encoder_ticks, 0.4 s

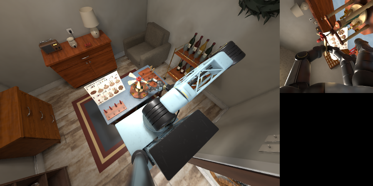R joints 89 69 19 128 79 54 20, 444 -261 289, 87 43 -26, -43 38 -82, 0, tips 0 -13 174, 30 96 176, 0 8 177, -30 100 175. Torso joints 757. Camera -7 166 1150, 40 -28 -87, -57 -82 0
3063,2836,2262,3501,2950,2660,2279,0,0,-13,174,30,96,176,0,8,177,-30,100,175,757

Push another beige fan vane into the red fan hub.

3065,2842,2254,3535,3022,2668,2217,0,0,11,162,30,96,176,0,-28,155,-30,99,175,758
